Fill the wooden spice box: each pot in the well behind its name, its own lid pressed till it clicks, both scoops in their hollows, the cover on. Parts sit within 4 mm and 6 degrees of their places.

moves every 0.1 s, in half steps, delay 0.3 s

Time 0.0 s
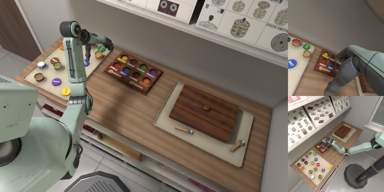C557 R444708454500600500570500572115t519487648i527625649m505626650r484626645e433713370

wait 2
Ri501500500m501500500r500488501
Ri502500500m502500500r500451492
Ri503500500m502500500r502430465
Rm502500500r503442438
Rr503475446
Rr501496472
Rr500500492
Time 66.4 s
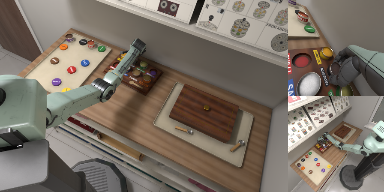C557 R493761495500600500491500600045t520523649i531586650m509587650r487552567e456711392

hold
hold
R500500500
R500502500
hold
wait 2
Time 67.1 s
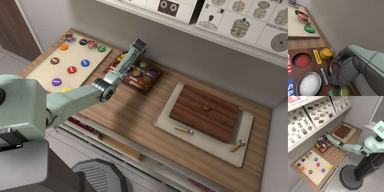C557 R493761495501600500491500600045t520523649i531586650m509587650r487552567e456711392

R500500500t501515497i499493498m499493498
R500502500t500499500i500499500m500499500
Ri500501500m500501500
R498498499
R498484499t500501500i500501500m500501500
R500464500t500499500i500501500m500501500
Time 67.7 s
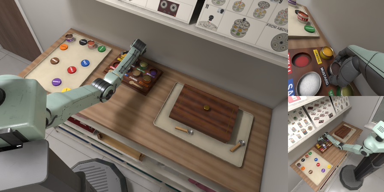C557 R493762495501600500491500600048t520521649i531588650m508588650r487552567e456711392

R500432500t500496500i500505500m500505500r500500501
R500412500t500498500i500503500m500503500r500498504
R499424502499500502500t499497500i500505500m500504500r500497507
R499450502i500504500m500503500r500497508
R500478500m500503500r500499507
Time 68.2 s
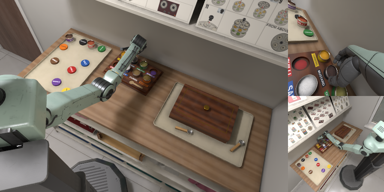C557 R493748495501600501491499600055t520518649i531592650m508592650r487551568e456709393

R500494500r500500505
Rr500500503
hold
Rr500500501
B495500500
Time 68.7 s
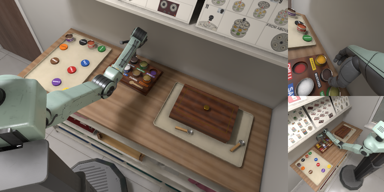C557 R493742495500600500491500600060t520516649i531596650m508596650r487548579e457707394

B487500500
B478500500
B469500499
B461500499
B455500499
B449500499
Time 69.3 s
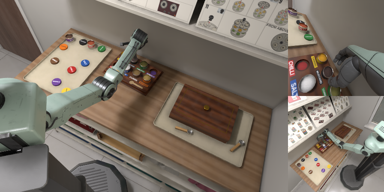C557 R495742489500600500491500600060t520516649i531596650m508596650r487549580e459707386

B445500499
B442500499
B440500498
B440500499
B443500499
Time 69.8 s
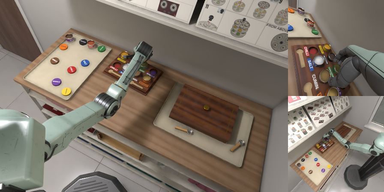C557 R502742461500600500491500600060t520516649i531596650m508596650r487549580e466707357

B446500499
B450500499
R499500502 B455500499
B462500499
B470500499
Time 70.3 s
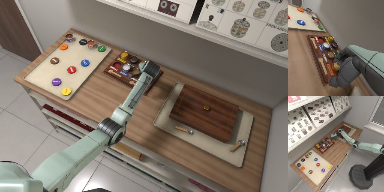C557 R510742430500600500492500600060t519516649i531596650m508596650r487549580e474707327

B479500500
B488500500
B497500502
B504500508
B510500517
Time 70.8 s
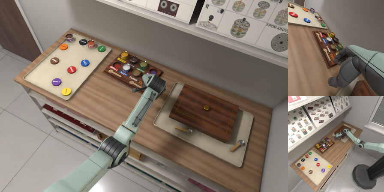C557 R514741413500600501492499600060t519516649i531596650m508596650r487549580e477707313

B514501527
R496500502 B519501536
B523501542
R496502502 B526501548
B529502555
